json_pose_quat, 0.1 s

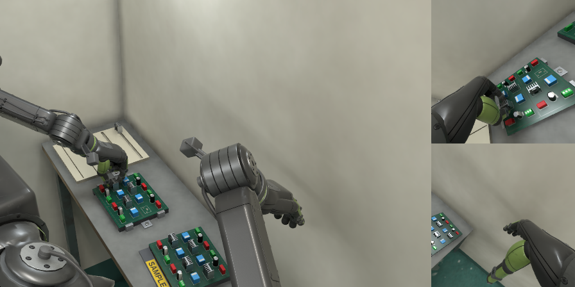R 408 -270 309, 0 0 -100, 100 0 0, 96, tips 15 -12 123, 21 106 124, 4 106 125, -13 107 122, -28 104 102. L 452 264 39, 1 0 -100, -99 12 -1, 3, tips 15 -33 123, 16 -57 124, 7 -45 63, -10 -43 56, -22 -41 51. Base. Camera -88 -646 940, 57 57 -59, 73 -68 6
{"right": {"position": [0.408, -0.270, 0.309], "rotation": [0.000, -0.707, -0.707, -0.001], "gripper": 0.096, "thumb": [0.015, -0.012, 0.123], "index": [0.021, 0.106, 0.124], "middle": [0.004, 0.106, 0.125], "ring": [-0.013, 0.107, 0.122], "little": [-0.028, 0.104, 0.102]}, "left": {"position": [0.452, 0.264, 0.039], "rotation": [0.002, -0.662, 0.749, -0.004], "gripper": 0.003, "thumb": [0.015, -0.033, 0.123], "index": [0.016, -0.057, 0.124], "middle": [0.007, -0.045, 0.063], "ring": [-0.010, -0.043, 0.056], "little": [-0.022, -0.041, 0.051]}, "base": [0.000, 0.000, 0.000]}

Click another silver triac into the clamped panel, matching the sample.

{"right": {"position": [0.410, -0.269, 0.309], "rotation": [0.001, -0.707, -0.707, 0.000]}, "left": {"position": [0.451, 0.264, 0.035], "rotation": [-0.003, -0.662, 0.750, 0.001], "gripper": 0.000, "thumb": [0.020, -0.069, 0.106], "index": [0.023, -0.024, 0.105], "little": [-0.022, -0.041, 0.052]}}
